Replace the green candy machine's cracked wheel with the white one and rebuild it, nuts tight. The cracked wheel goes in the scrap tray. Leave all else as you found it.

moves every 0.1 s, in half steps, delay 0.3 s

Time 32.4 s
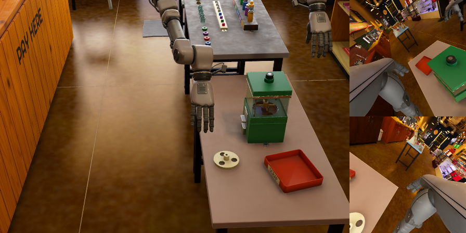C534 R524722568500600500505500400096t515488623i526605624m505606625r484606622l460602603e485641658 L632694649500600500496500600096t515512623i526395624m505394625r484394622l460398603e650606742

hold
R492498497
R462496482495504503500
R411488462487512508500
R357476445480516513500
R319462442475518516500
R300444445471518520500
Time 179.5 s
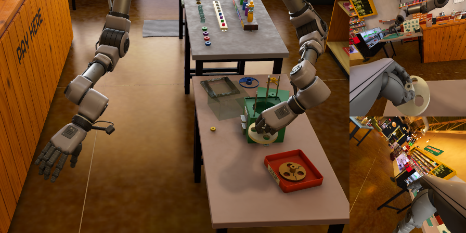C534 R413717496465590476466463413096t515488623i526605624m505606625r484606622l460602603e442669611 L574721554482591537590500543015t516468624i522437625m505438625r488458556l472460551e622662622

L557454434498472500500
L554464438498476500500
L542482454500484500500
L524498473500492500500
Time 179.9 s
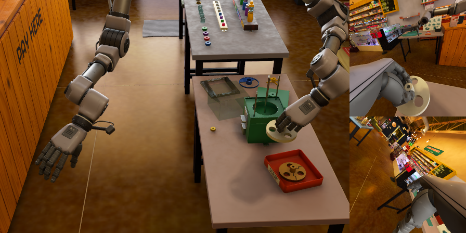C534 R413717496465590476466463413096t515488623i526605624m505606625r484606622l460602603e442669611 L586708540473591532576500565015t515468624i522438625m505439625r488457556l472460551e636647616

L510506489
hold
hold
L500500500
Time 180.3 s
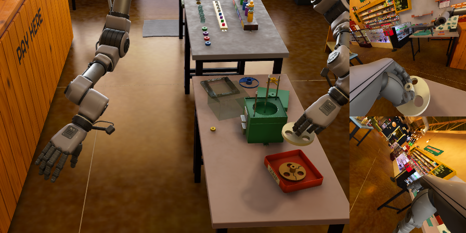C534 R413717496465590476466463413096t515488623i526605624m505606625r484606622l460602603e442669611 L595704529469591528567500574015t515468624i522438625m505439625r488457556l472460551e639643611

B499500500
B495499500
B487496500
B477494500
B468492500
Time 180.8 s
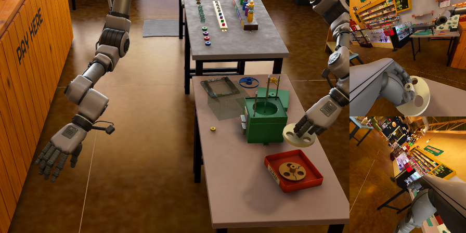C534 R413717496465590476466463413096t515488623i526605624m505606625r484606622l460602603e442669611 L596704529470591527567500574015t515468624i522438625m505439625r488457556l472460551e638643611

B461490500
B453487500
B447486500
B442485500
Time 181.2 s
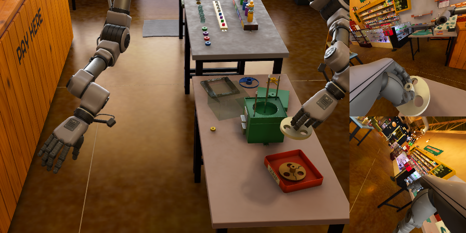C534 R412717507465590476466463413096t515488623i526605624m505606625r484606622l460602603e442669620 L595704540470591527567500574015t515468624i522438625m505439625r488457556l472460551e638643620

B437483500
B436483500
B434482500
B433482499
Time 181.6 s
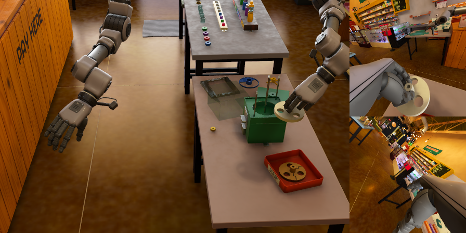C534 R411717532465590476466463413096t515488623i526605624m505606625r484606622l460602603e441669644 L594704565470591527567500574015t515468624i522438625m505439625r488457556l472460551e637643644

B435483499
B438484500
B442485500
B448486500
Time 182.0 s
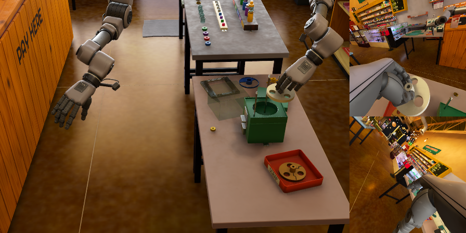C534 R409718563464590476466463413096t515488623i526605624m505606625r484606622l460602603e439669673 L592704595470591528567500574015t515468624i522438625m505439625r488457556l472460551e635643673

B453488500
B461490500
B470492500
B479494500
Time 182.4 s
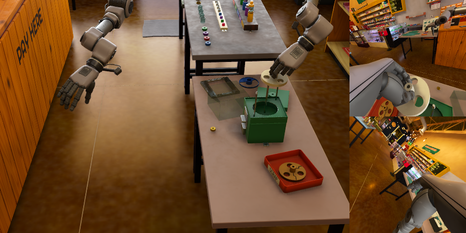C534 R408717588464590476466463413096t515488623i526605624m505606625r484606622l460602603e438669700 L592704621470591527567500574015t515468624i522438625m505439625r488457556l472460551e634643700

B487496500
L500498498
hold
hold
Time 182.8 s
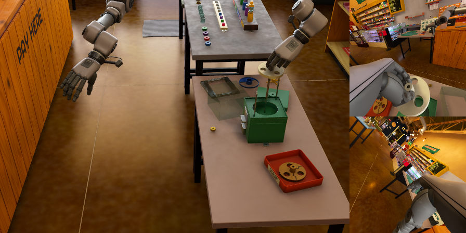C534 R408718602464590476466463413096t515488623i526605624m505606625r484606622l460602603e438669716 L591704634470591527567500574015t515468624i522438625m505439625r488457556l472460551e634643716

hold
hold
hold
L498498500
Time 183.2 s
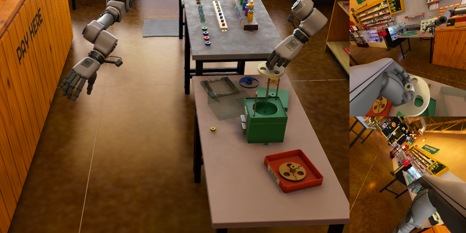C534 R408717601464590476466463413096t515488623i526605624m505606625r484606622l460602603e438669716 L591704634470591527567500574015t515468624i522438625m505439625r488457556l472460551e634643716

L496500499
L496508499
L498516500
L498512500
Lt502486496i499508498
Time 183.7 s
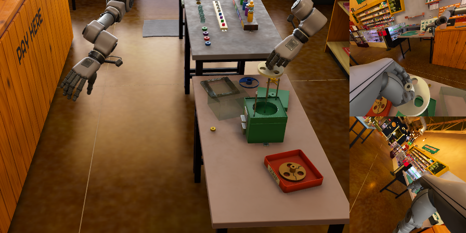C534 R408717601465590476466463413096t515488623i526605624m505606625r484606622l460602603e438669716 L591704634470591527567500574015t515468624i522438625m505439625r488457556l472460551e633643716

L500500498
hold
hold
L502504502490500496500t500490497i500505498m500506497r500500499l500499499
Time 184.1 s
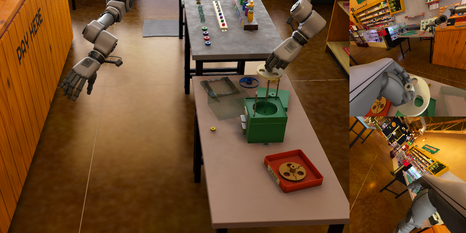C534 R408717601464590476466463413096t515488623i526605624m505606625r484606622l460602603e438669716 L590706634470591527567500574015t515468624i522438625m505439625r488457556l472460551e632646716

L501508504484500496500
L501512506488500496500
L500516502
L498518500
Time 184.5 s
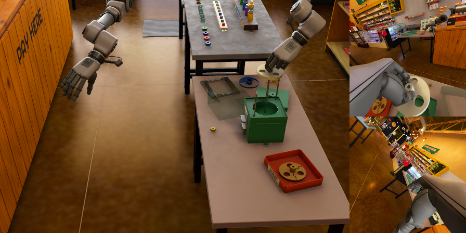C534 R408717601464590476466463413096t515488623i526605624m505606625r484606622l460602603e438669716 L590707633471592525567502574015t516469624i522438625m505439625r488457556l472460551e632645717

L500514500
L500506500
hold
hold
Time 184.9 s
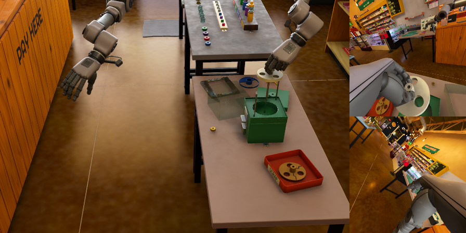C534 R408717601464590476466463413096t515488623i526605624m505606625r484606622l460602603e438669716 L590710634472594520567504574015t516469624i522438625m505439625r488457555l472459550e632646719

hold
hold
L502512500
L502528500
L500550500
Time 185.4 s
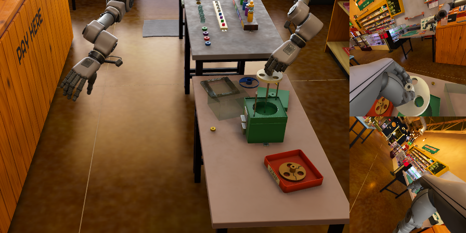C534 R408717601464590476466463413096t515488623i526605624m505606625r484606622l460602603e438669716 L590711634472594520567504574015t516469624i522438625m505439625r488457555l472459550e631647719

L500568500
L500582500
L500588500t500488497m500507497r500500501l500500501
L500588500t500487496i500507498
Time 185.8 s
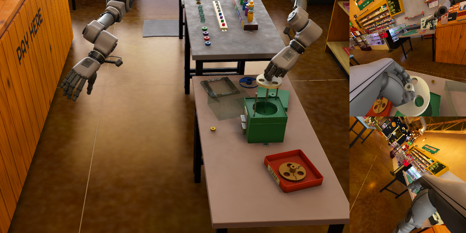C534 R408717601464590476466463413096t515488623i526605624m505606625r484606622l460602603e438669716 L590719634472594520567504574015t516469624i522438625m505439625r488457555l472459550e627652719

L500586500t500485496m500508497
L500574500
L500560500
L500548500m500509496
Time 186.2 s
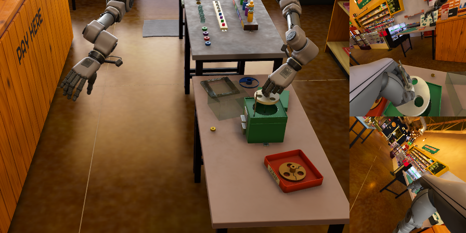C534 R408717601464590476466463413096t515488623i526605624m505606625r484606622l460602603e438669716 L590738634472594520567504574015t515469624i522438625m505439625r488457556l472459551e615662715

L500538500
L500528500
L500518500
L500510500500500500500
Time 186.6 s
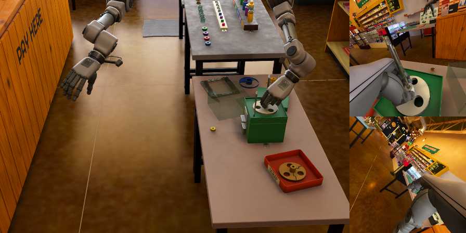C534 R408717601464590476466463413096t515488623i526605624m505606625r484606622l460602603e438669716 L590751634472594520567504574015t515468624i522438625m505439625r488457556l472459551e606666709

hold
L500500500
hold
Lt502489497i500505499m500506498
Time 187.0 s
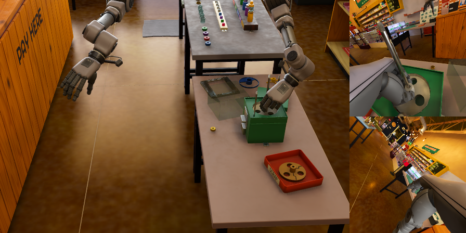C534 R408717601464590476466463413096t515488623i526605624m505606625r484606622l460602603e438669716 L590754634472594520567504574015t514468624i522438625m505439625r488457556l472459551e603667705

Lt501496499i500502499m500502499
L502498500t500501500i500499500m500499500
hold
Lt500501500i500499500m500499500
Li500499500m500499500
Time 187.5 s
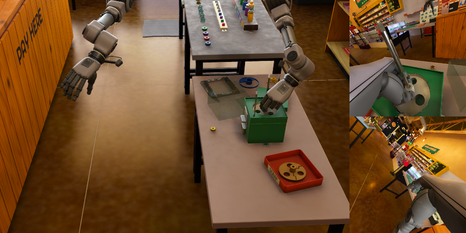C534 R408717601465590476466463413096t515488623i526605624m505606625r484606622l460602603e438669716 L590754634472594520567504574015t514469624i522438625m505439625r488457556l472459551e603667705

Lt500503500i500497500m500497500
Lt500506500i501493500m500492500r500501503l500501502
Lt500508500i501491500m500490500r500502506l501502505
Lt501506500r500503507l501502506
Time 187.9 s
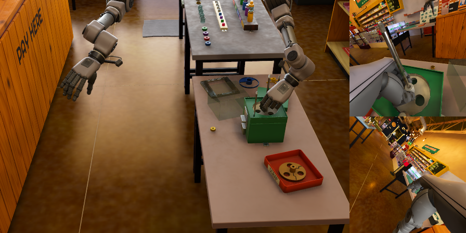C534 R408717601464590476466463413096t515488623i526605624m505606625r484606622l460602603e438669716 L590754634472594520567504574019t514471624i522436625m505437625r488457556l472459551e604667705

Li500498500r500502506l500502505
Ll500501503
L500488500t500501500r500500502
L503474496l500500501
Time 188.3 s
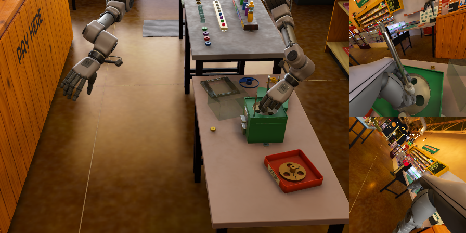C534 R408717601464590476466463413096t515488623i526605624m505606625r484606622l460602603e438669716 L590754634472594520567504574036t514478624i523427625m505428625r489459562l473461556e604667705

L512458490i500499500r500500501
L521442479t500502500i500498500m500499500
L519430479t500505500i500495500m500496500
L509424483500502498500
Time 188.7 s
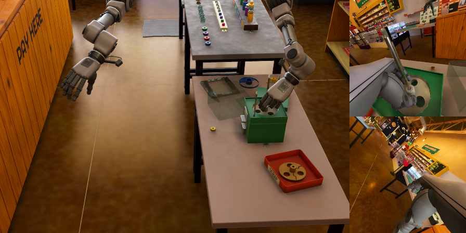C534 R408717601465590476466463413096t515488623i526605624m505606625r484606622l460602603e438669716 L591751634472594520567504574037t515479624i523427625m505427625r489460565l473462559e605667707

L493416479501508494500
L479406468504514488500t500501500
L460408457507520483500
L442420455509524479500
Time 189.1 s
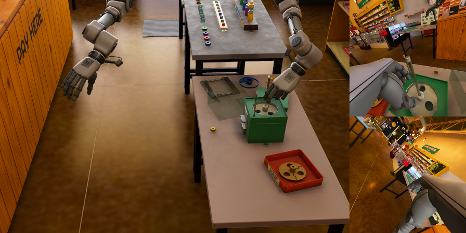C534 R408717601465590476466463413096t515488623i526605624m505606625r484606622l460602603e438669716 L594737630473594520568504573045t515483624i523423625m505423625r489460566l473462559e613662710

L426436470511524481500
L418454493514520486500
L428476535513510492500
L444490572512500500500
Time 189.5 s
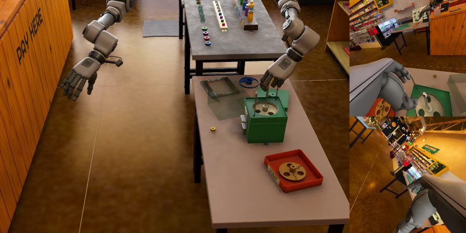C534 R408717601464590476466463413096t515488623i526605624m505606625r484606622l460602603e438669716 L587718622488596527577492563047t515484624i523422625m505423625r489460566l473462559e610662703

L469504596509498505500
L484510605507498509500
L496516607506502511500
L505520610508508513500
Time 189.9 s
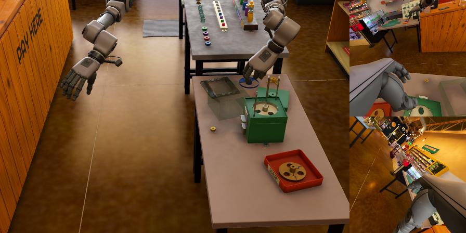C534 R408717601464590476466463413096t515488623i526605624m505606625r484606622l460602603e438669716 L572711629496593536581481556047t515484624i523422625m505423625r489460566l473462559e600668703

L512522607506514513500
L516524606504516513500
L518528604504518515500
L520530604502520514500
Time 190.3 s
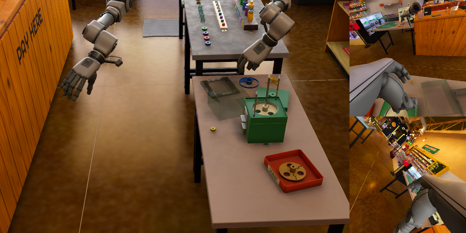C534 R408717601465590476466463413096t515488623i526605624m505606625r484606622l460602603e438669716 L570714652491591541583484553047t515484624i523422625m505423625r489460566l473462559e614665722

L523532603500522512500
L523534601500524510500
L523538601501528508500
L523540597499528508500
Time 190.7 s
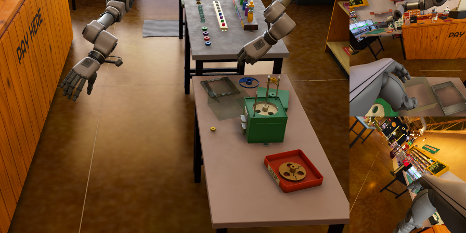C534 R408717601465590476466463413096t515488623i526605624m505606625r484606622l460602603e438669716 L573720675488589544591492541047t515484624i523422625m505423625r489460566l473462559e627654735

L524544595499530508500
L524550595497532506500
L520554592497534504500
L521558588495536503500
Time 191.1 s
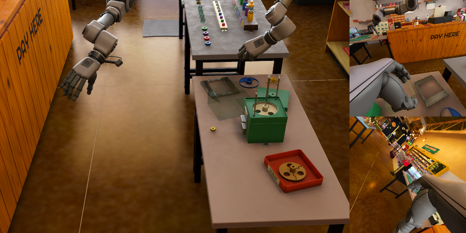C534 R408717601465590476466463413096t515488623i526605624m505606625r484606622l460602603e438669716 L579728697491589545597498522047t515484624i523422625m505423625r489460566l473462559e631648745

L520566582496536501500
L519574576496536499500
L516582567494538499500
L512588556494538497500
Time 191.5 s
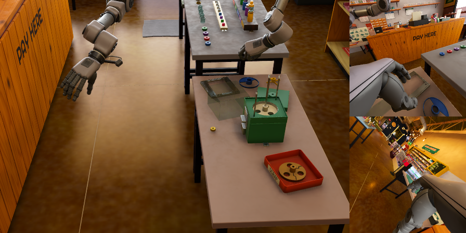C534 R408717601465590476466463413096t515488623i526605624m505606625r484606622l460602603e438669716 L585741719500590543600503494047t515484624i523422625m505423625r489460566l473462559e621654758

L508592542497534495500
L504588527499528496500
L502568512498520498500
L499546504498512498500
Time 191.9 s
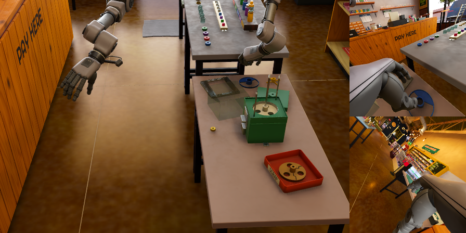C534 R408717601465590476466463413096t515488623i526605624m505606625r484606622l460602603e438669716 L588757732511591539595502470047t515484624i523422625m505423625r489460566l473462559e608662763

L500522500
hold
L500500498
hold
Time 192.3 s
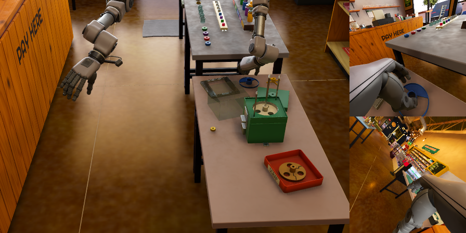C534 R408717601464590476466463413096t515488623i526605624m505606625r484606622l460602603e438669716 L589773736517591537590501455047t515484624i523422625m505423625r489460566l473462559e595671758

hold
L500500498
hold
hold
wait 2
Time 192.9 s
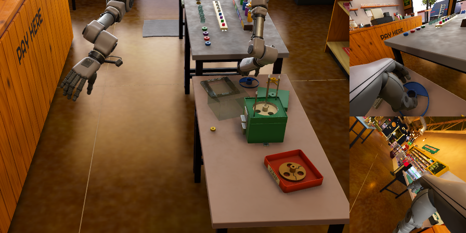C534 R408717601465590476466463413096t515488623i526605624m505606625r484606622l460602603e438669716 L589773736518591536589500455047t515484624i523422625m505423625r489460566l473462559e594672758

hold
hold
L500500498
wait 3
L500512500
L500526502
L500534502
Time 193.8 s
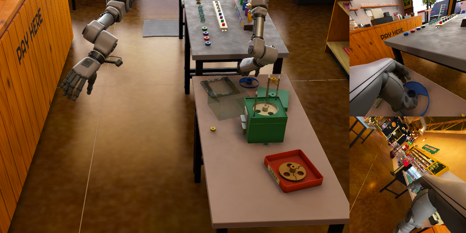C534 R408717601464590476466463413096t515488623i526605624m505606625r484606622l460602603e438669716 L589773736518591536589500455047t515484624i523422625m505423625r489460566l473462559e594672758

L500534502t500498500i500501500m500501500
L500528500t500494500i500504500m500504500
L500518500
L500508500t500495500i500504500m500504500
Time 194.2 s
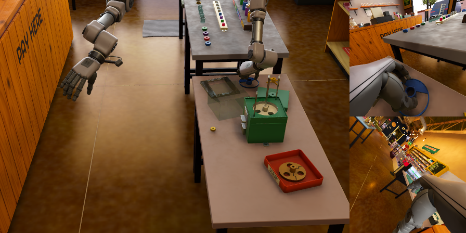C534 R408717601464590476466463413096t515488623i526605624m505606625r484606622l460602603e438669716 L589779736518591536589500455047t515484624i523422625m505423625r489460566l473462559e591674754

Lt500496500i500504500m500504500
Lt500496500i500504500m500504500
Lt500496500i500504501m500504501
Lt500496500i500504501m500504501
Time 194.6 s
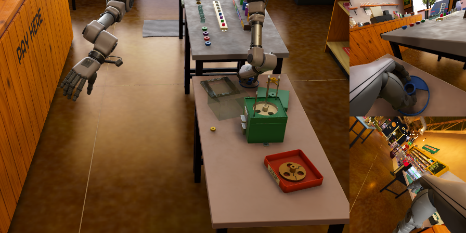C534 R408717601464590476466463413096t515488623i526605624m505606625r484606622l460602603e438669716 L589782736518591536589500455036t515478624i523427625m505427625r489460566l473462559e589675750

Lt500495500i500505500m500505500
Lt500500499m500501500
Lt501493498i500504499m500503498r500500499
Lt501486496i500506498m500506497r500500497l500500498
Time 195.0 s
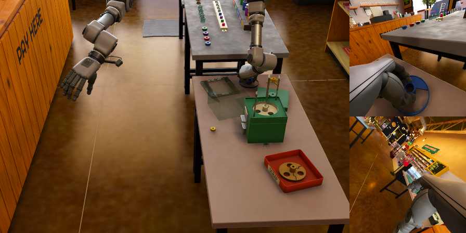C534 R408717601465590476466463413096t515488623i526605624m505606625r484606622l460602603e438669716 L589782736518591536589500455028t515475625i522431626m505432626r489460566l473462559e589675750

Lt502481495i499508498m500508497
Lr500500497l500500497
Li499509498r500500497
Lr500500497l500500498
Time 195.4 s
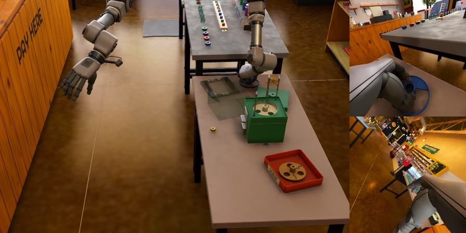C534 R408717601464590476466463413096t515488623i526605624m505606625r484606622l460602603e438669716 L589782736518591536589500455025t515474624i522433625m505433625r489460564l473462558e589675750

L500488500r500500497l500500498
L500470498
L501444494500494500500r500499497l500499498
L502422486502486500500
L504410472502482500500
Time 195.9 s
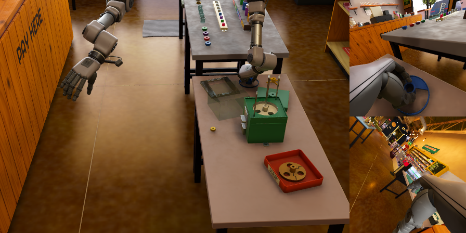C534 R408717601464590476466463413096t515488623i526605624m505606625r484606622l460602603e438669716 L589781736518591536589500455025t515473624i522433626m505433625r489460560l473462555e590675751

L502408458500478500500r500499499l500499498
L502412448500474500500
L503416440500472502500
L503418430502470502500t501484496r500499499l500499499
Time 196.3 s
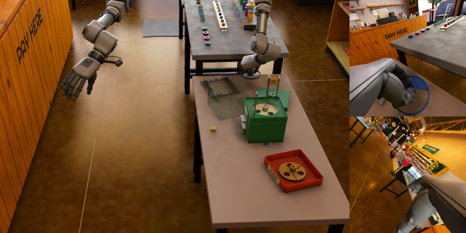C534 R408717601465590476466463413096t515488623i526605624m505606625r484606622l460602603e438669716 L589766733516591538593500463025t515473624i522433626m505433625r488459557l473461553e600668760

L501424425502468500500
L502428421500466500500
L504432420500466502500
L505436416500464502500
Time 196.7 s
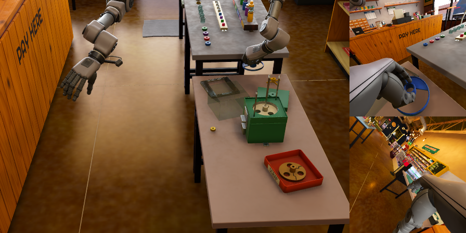C534 R408717601465590476466463413096t515488623i526605624m505606625r484606622l460602603e438669716 L589747720508591540598500481024t515472624i522433626m505433625r488458556l472460551e618657757

L503440413500462502500
L504442410500462502500
L506444408500464500500
L504448408500464500500
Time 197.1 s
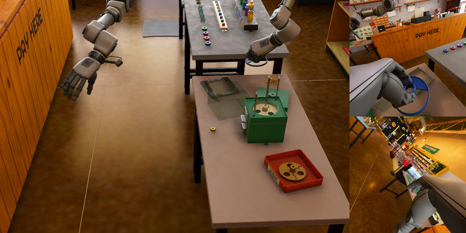C534 R408717601465590476466463413096t515488623i526605624m505606625r484606622l460602603e438669716 L589732703498591541600499506024t515472624i522433626m505433625r488457556l472460551e634643745

L502452407500464500500
L502454407498466500500
L503456405498468502500
L505460404500468502500
